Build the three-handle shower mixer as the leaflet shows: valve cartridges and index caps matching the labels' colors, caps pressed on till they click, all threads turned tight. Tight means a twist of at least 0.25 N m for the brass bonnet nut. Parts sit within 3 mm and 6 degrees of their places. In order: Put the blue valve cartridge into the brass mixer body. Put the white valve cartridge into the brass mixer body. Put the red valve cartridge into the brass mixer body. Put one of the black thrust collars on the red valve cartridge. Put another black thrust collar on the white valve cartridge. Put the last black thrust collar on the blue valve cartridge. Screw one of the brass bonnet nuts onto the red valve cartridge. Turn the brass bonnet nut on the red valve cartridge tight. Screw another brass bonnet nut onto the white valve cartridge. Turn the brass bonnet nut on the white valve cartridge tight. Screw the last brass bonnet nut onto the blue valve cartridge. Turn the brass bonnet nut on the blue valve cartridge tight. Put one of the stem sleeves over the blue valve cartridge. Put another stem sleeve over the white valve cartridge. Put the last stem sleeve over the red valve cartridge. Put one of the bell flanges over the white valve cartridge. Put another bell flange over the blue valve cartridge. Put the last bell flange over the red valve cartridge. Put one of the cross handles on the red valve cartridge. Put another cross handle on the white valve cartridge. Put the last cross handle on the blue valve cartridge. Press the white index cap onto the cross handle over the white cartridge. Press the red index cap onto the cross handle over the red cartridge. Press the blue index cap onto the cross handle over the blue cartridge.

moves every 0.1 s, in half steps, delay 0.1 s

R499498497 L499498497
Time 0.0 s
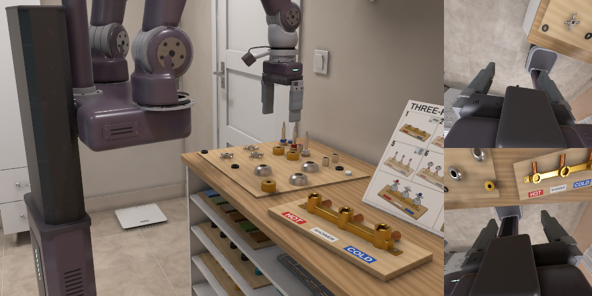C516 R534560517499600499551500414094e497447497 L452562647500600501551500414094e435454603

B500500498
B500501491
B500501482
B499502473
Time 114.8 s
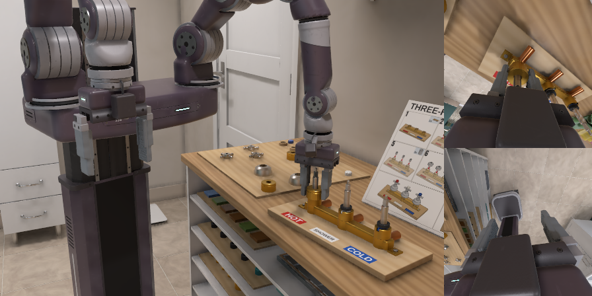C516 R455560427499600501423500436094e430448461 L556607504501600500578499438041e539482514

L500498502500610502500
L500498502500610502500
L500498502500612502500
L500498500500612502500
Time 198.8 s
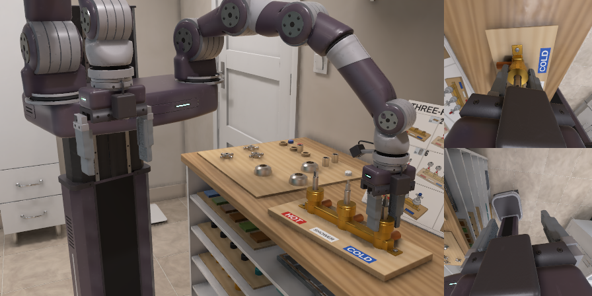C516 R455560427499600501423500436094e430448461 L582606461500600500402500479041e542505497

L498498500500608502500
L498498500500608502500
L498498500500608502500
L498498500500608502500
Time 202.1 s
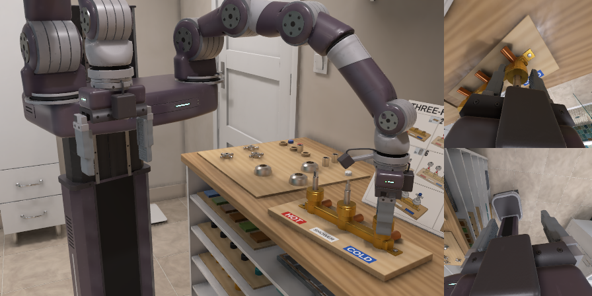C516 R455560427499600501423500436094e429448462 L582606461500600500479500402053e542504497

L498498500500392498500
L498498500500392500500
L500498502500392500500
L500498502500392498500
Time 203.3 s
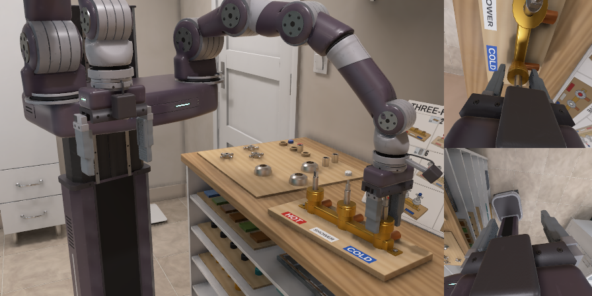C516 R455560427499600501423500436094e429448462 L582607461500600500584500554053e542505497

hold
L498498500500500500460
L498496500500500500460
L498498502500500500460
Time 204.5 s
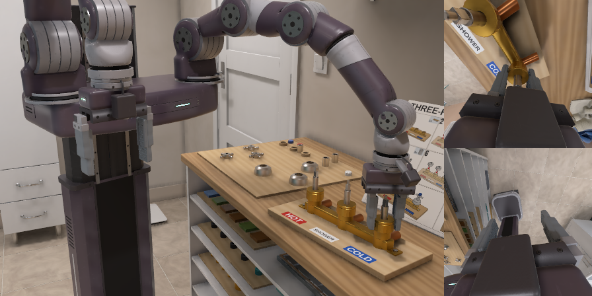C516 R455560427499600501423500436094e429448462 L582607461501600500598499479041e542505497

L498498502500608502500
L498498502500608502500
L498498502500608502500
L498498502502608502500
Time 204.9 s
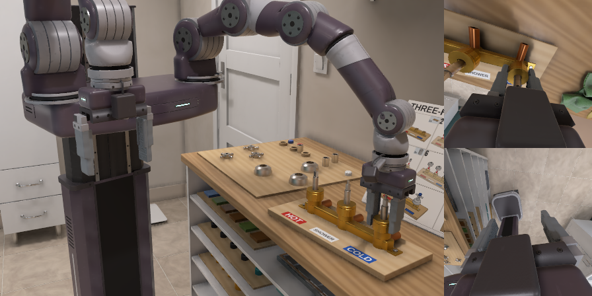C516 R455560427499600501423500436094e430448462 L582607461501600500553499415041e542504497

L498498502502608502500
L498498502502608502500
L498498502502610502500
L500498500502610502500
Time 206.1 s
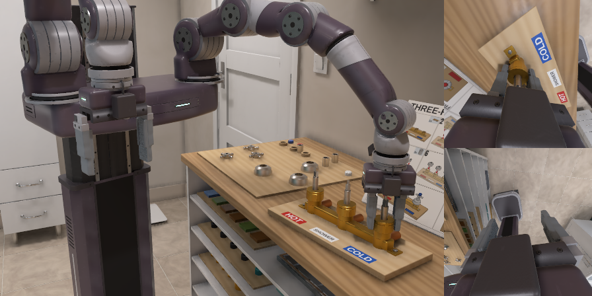C516 R455560427499600501423500436094e430448462 L582607461500600500404500528041e542505497

L498498500500608500500
L498498500500606502500
L498498500500608502500
L498498500500600502500
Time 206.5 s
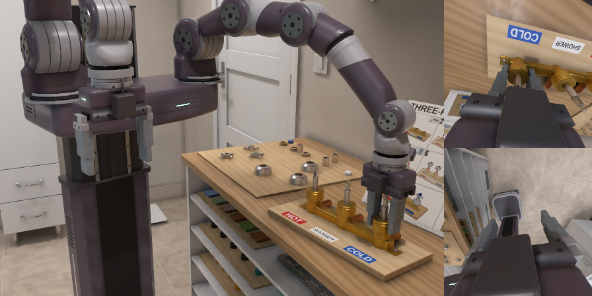C516 R455560427499600501423500436094e430448462 L582607461501600500454501589041e542505497

L498498500500564500500
hold
L498496500500504500500
hold
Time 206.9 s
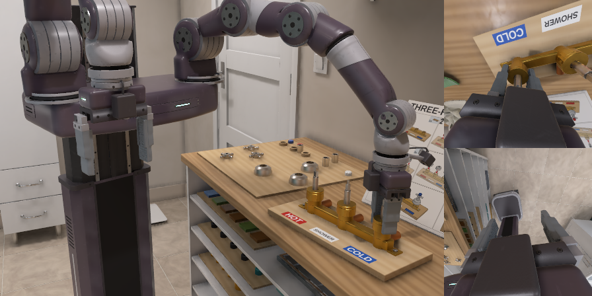C516 R455560427499600501423500436094e430448462 L582607461501600500490500600041e542505497

hold
L498496502500498500512
hold
hold
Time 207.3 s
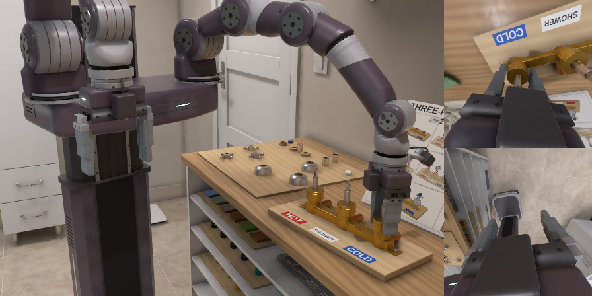C516 R455560427499600501423500436094e430448462 L582607461501600499491501600053e542505497

hold
L498500502502492500500
L498500502500456500500
L498498500500416500500
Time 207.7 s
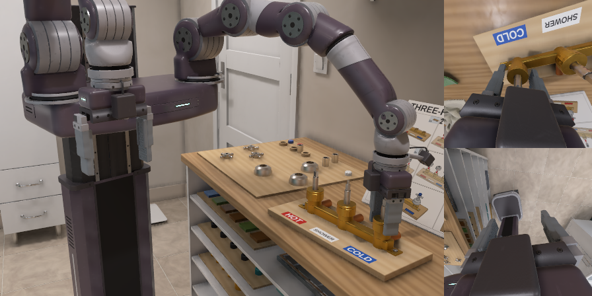C516 R455560427499600501423500436094e429448462 L582607461500600500484500599053e542505497

L498496502500396500500
L498498502500392500500
L498498502500392498500
L498498500500392498500
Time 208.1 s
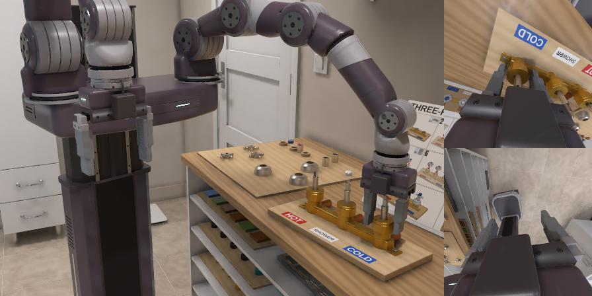C516 R455560427499600501423500436094e429448462 L582607461500600500421500561053e542505497

L498498500500392500500
L498498502500392500500
L500498502500392500500
L498498502500392500500
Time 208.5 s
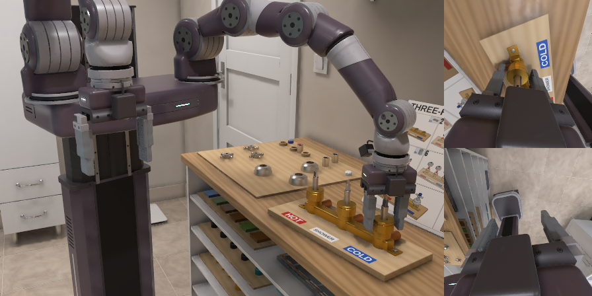C516 R455560427499600501423500436094e429448462 L582607461500600500401500485053e542505497

L498498502500392500500
L498498500500392498500
L498498500500392498500
L498496502500392500500
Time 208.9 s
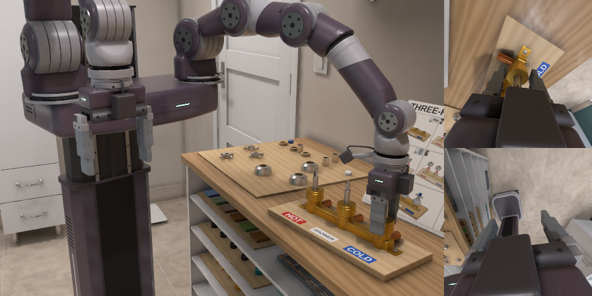C516 R455560427499600501423500436094e429448462 L582607461500600500442500418053e542505497

L500496502500392500500
L500498502500392498500
L498498502500394498500
L498498500500392500500
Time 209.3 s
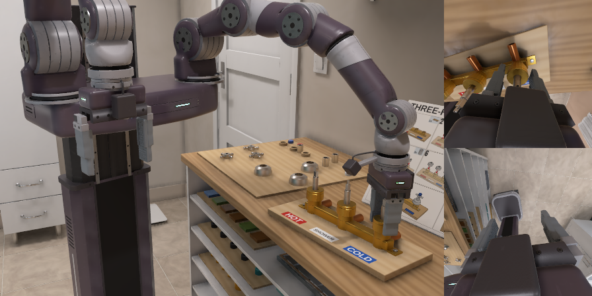C516 R455560427499600501423500436094e429448462 L582607461500600500509500400053e542505497

L498498500500392500500
L498498502500392498500
L498498502500392498500
L498498502498392498500
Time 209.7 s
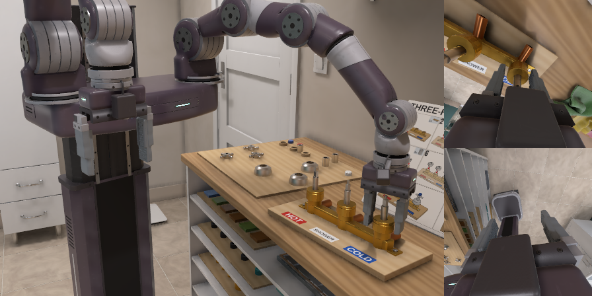C516 R455560427499600501423500436094e429448462 L582607461500600501584500445053e542505497

L498498502498392498500
L498498502500392500500
L498498502500392500500
L500498500500400498500
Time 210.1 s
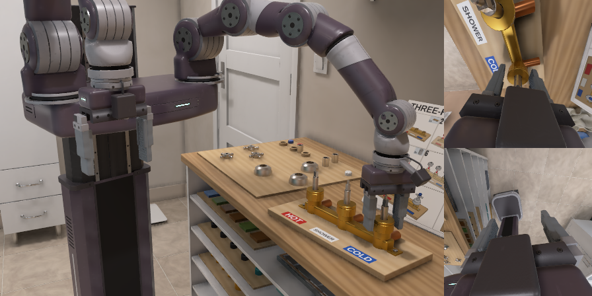C516 R455560427499600501423500436094e429448462 L582607461500600500597500522053e542505497

L500498500500436498500
hold
hold
L498496502500502500460
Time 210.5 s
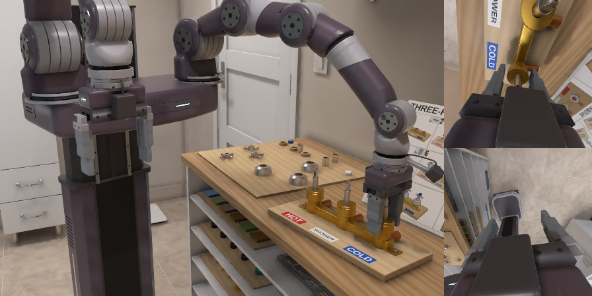C516 R455560427499600501423500436094e429448462 L582607461500600500582500557053e542505497

L498496502500500500460
L498498502500500500460
hold
L498498502500508500500
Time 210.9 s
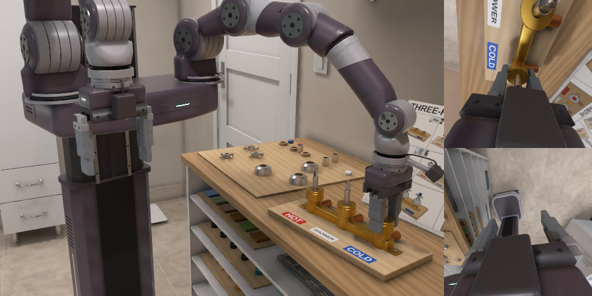C516 R455560427499600501423500436094e429448462 L582607461500600500582500557042e542505497

L498498502500544500500
L498498502500584500500
L498498502500604502500
L498498502500608502500
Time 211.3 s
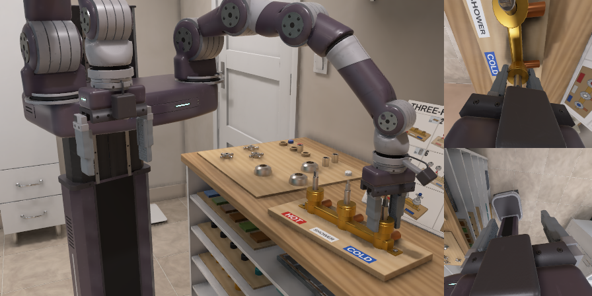C516 R455560427499600501423500436094e429448462 L582607461501600500598499519042e542505497

L498498502500608502500
L498498502500608502500
L498498502500608502500
L498498502502608502500
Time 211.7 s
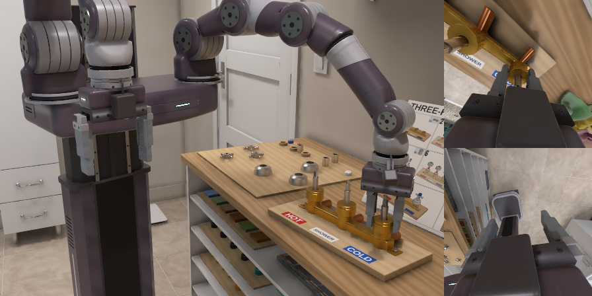C516 R455560427499600501423500436094e429448462 L582607461501600500582499442042e542505497

L498498502502608502500
L498498502502608502500
L498498502502608502500
L498498502502606502500
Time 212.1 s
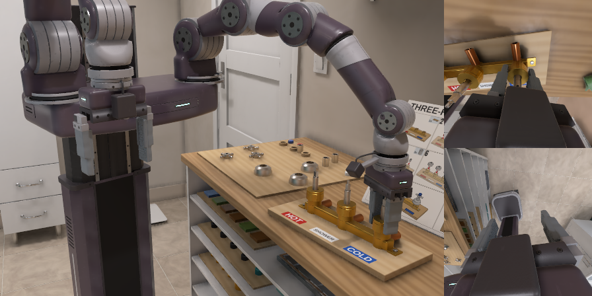C516 R455560427499600501423500436094e430448462 L582607461501600499515499401042e542505497

L498498502502608500500
L498498502502608500500
L498498500502608500500
L498498500502608500500
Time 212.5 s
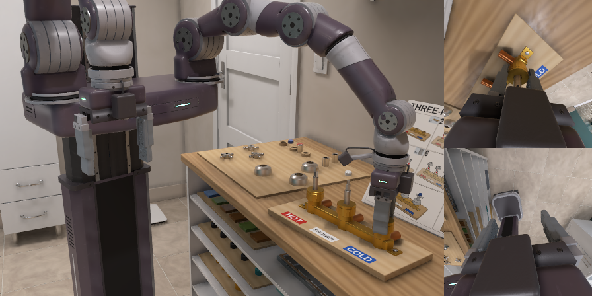C516 R455560427499600501423500436094e430448462 L582607461500600500440500420042e542505497

L498498500500608500500
L498498500500610500500
L498498500500608500500
L498498500500608500500
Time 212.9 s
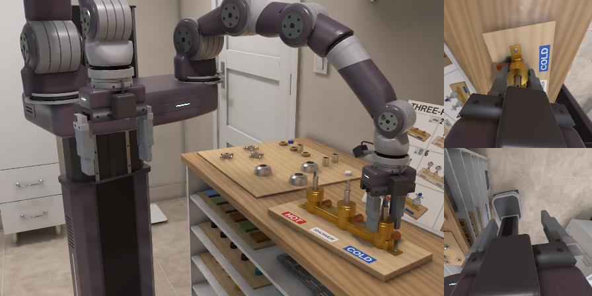C516 R455560427499600501423500436094e430448462 L582607461500600500401500489042e542505497

L498498500500608502500
L498498500500608502500
L498498500500610502500
L498498500500608502500
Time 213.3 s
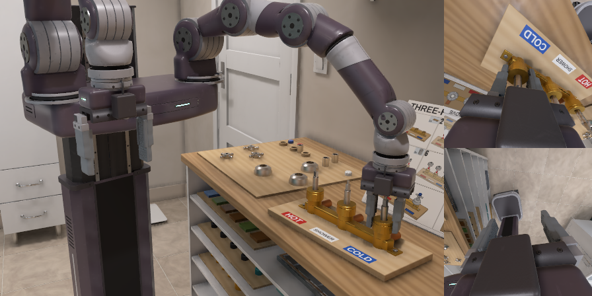C516 R455560427499600501423500436094e430448462 L582607461501600500423501563042e542505497

L498498500500608502500
L498498500500600502500
L498498500500564500500
hold
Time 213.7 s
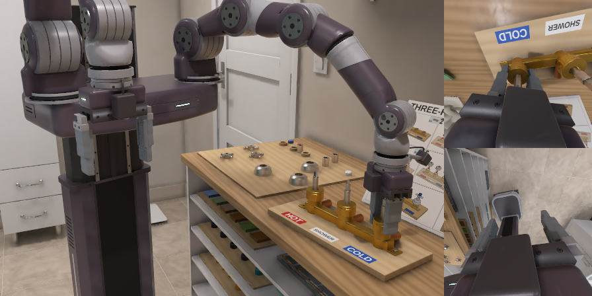C516 R455560427499600501423500436094e430448462 L582607461500600500486500599042e542506497

L498498500500504500500
hold
hold
L498498500500498500512
hold
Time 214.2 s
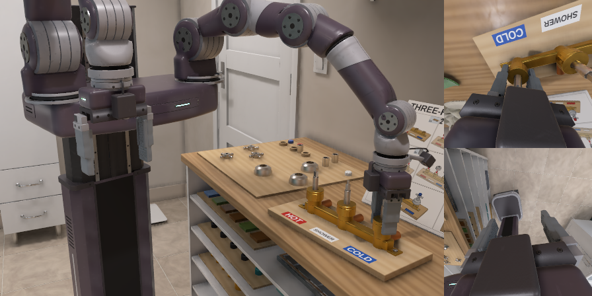C516 R455560427499600501423500436094e430448462 L582607461500600500491500600042e542506497

hold
hold
L498496504500492500500
L498496504500456500500
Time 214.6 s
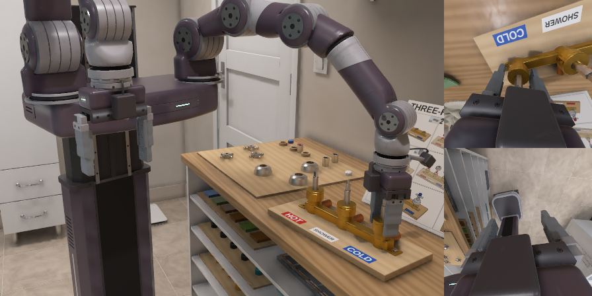C516 R455560427499600501423500436094e430448462 L582607461500600500490500600054e542506497

L498498502500416500500
L498500500500396498500
L498498500500392498500
L498498502500392500500
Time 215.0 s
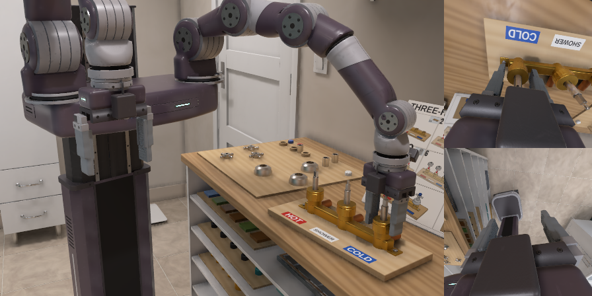C516 R455560427499600501423500436094e429448462 L582607461500600500442500582054e542505497

L498498502500394500500
L498498502500392500500
L498498502500392500500
L498498502500392500500
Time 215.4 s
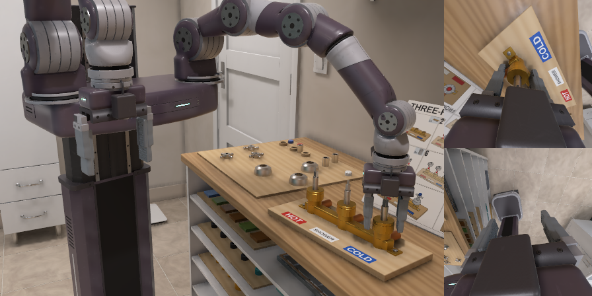C516 R455560427499600501423500436094e429448462 L582607461500600500401500515054e542505497

L498498502500392500500
L498498502500392500500
L498498502500392500500
L500498502500392500500
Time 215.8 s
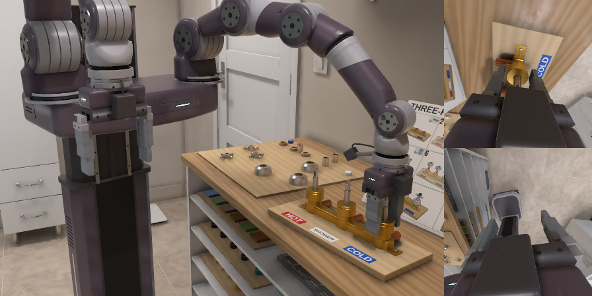C516 R455560427499600501423500436094e429448462 L582607461500600500421500439054e542505497

L500498502500392500500
L498498500500392498500
L498498500500392498500
L498496502500394500500
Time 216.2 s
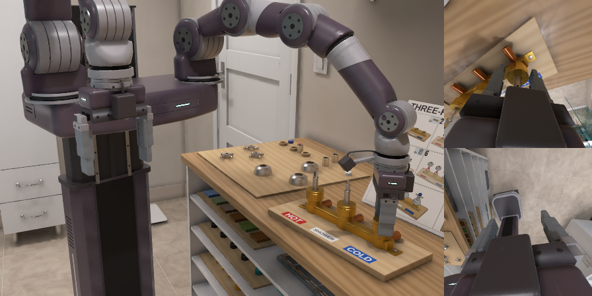C516 R455560427499600501423500436094e429448462 L582607461500600500489500401054e542506497

L498498502500392500500
L498498502500392498500
L498498502500392498500
L498496502500392500500
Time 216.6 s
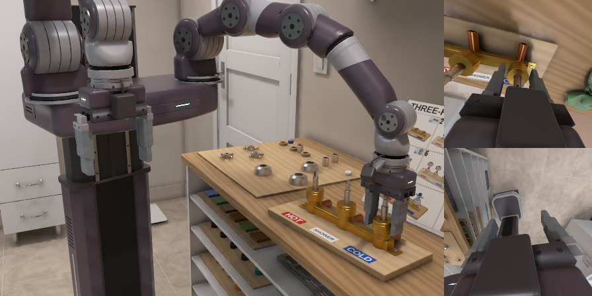C516 R455560427499600501423500436094e429448462 L582607461500600500564500423054e542506497

L498498502500392500500
L498498500500394498500
L498498500500394498500
L498498502500392498500
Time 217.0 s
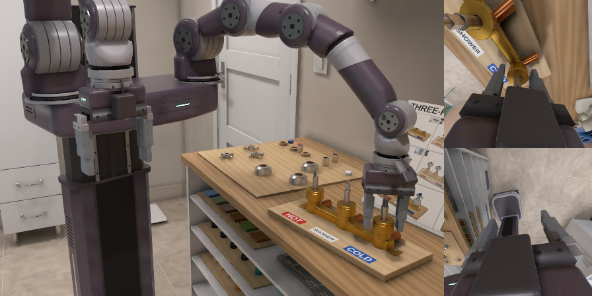C516 R455560427499600501423500436094e429448462 L582607461500600500600500492054e542506497

L500498502500400498500
L500498502500438500500
L498498502500476500500
hold
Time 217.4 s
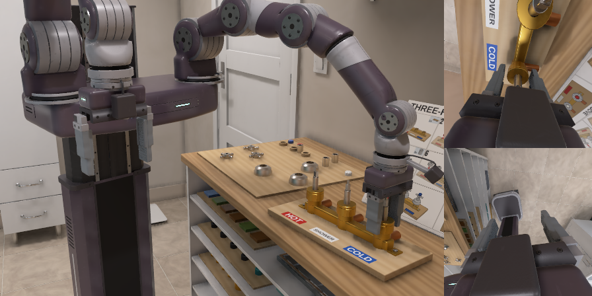C516 R455560427499600501423500436094e429448462 L582607461500600500583500556054e542506497

L498498500500502500460
L498498500500502500460
L498498502500500500460
L498498502498500500490
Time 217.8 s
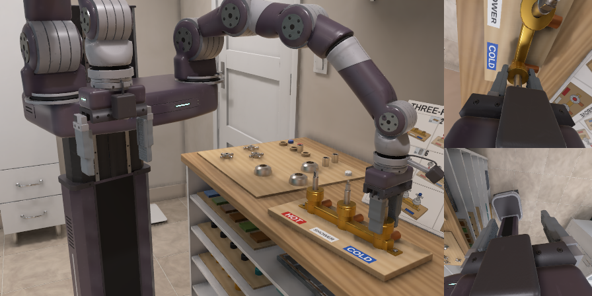C516 R455560427499600501423500436094e429448462 L582607461500600500582500557041e542506497

L498498502498508500490
L498498502500546500490
L498498502500584500500
L498498502500604500500
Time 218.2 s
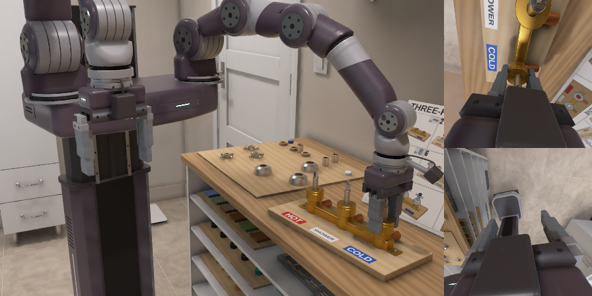C516 R455560427499600501423500436094e429448462 L582607461500600500589500545041e542506497

L498498502500606500500
L498498502500608502500
L498498502500610502500
L498498502500608502500
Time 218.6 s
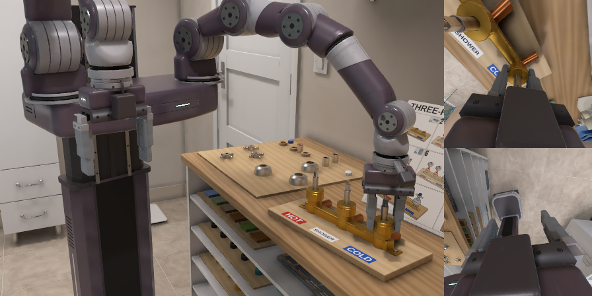C516 R455560427499600501423500436094e429448462 L582607461501600500595499469041e542506497

L498498502500608502500
L498498502500608502500
L498498502502608502500
L498498502502606500500
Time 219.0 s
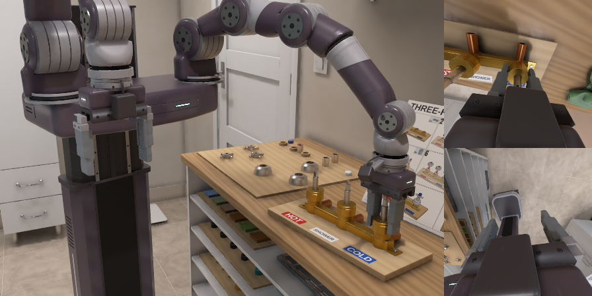C516 R455560427499600501423500436094e430448462 L582607461500600499543499410041e542505497

L498498502502608500500
L498498502502610500500
L498498502500608500500
L498498502500608500500
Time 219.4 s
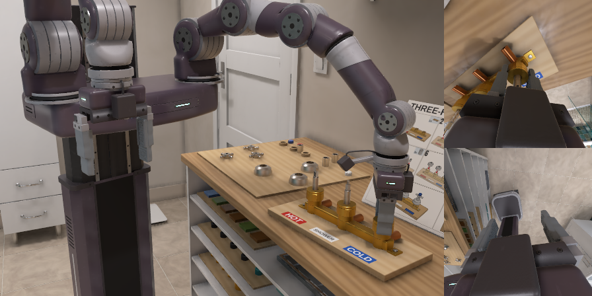C516 R455560427499600501423500436094e430448462 L582607461500600500465500406041e542505497

L498498500502608500500
L498498500502608500500
L498498500500608500500
L498498500500608500500
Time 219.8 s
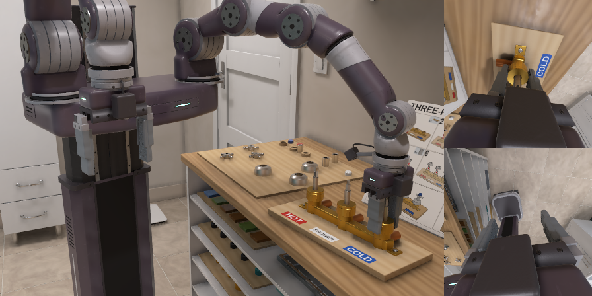C516 R455560427499600501423500436094e430448462 L582607461500600500409500459041e542506497

L498498500500608502500
L498498500500608502500
L498498500500608502500
L498498500500608502500
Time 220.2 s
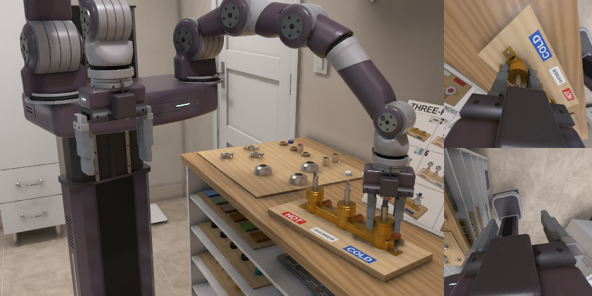C516 R455560427499600501423500436094e430448462 L582607461501600500404501528041e542506497

L498498500500608502500
L498498500500608502500
L498498502500600502500
L498498502500566500500
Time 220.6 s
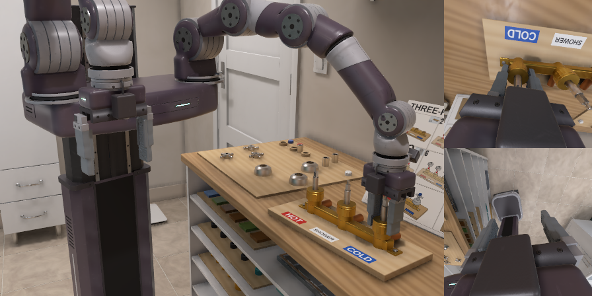C516 R455560427499600501423500436094e430448462 L582607461500600500462500592042e542506497

L498498500500528500500
hold
hold
L498498500500502500515
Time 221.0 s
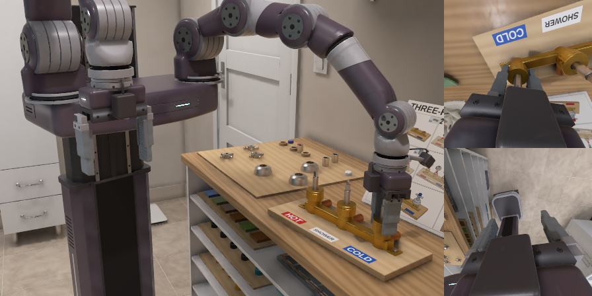C516 R455560427499600501423500436094e430448462 L582607461500600500490500599042e542506497

hold
L498498502
hold
hold
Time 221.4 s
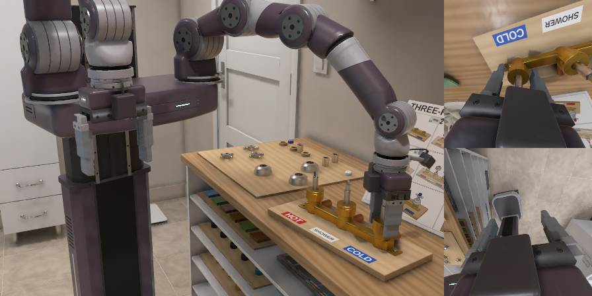C516 R455560427499600501423500436094e430448462 L582607461500600500490500600057e542506497

hold
L498470502500492500500
L498438500500482500500
L498410500500474500500
L497400508500468500500
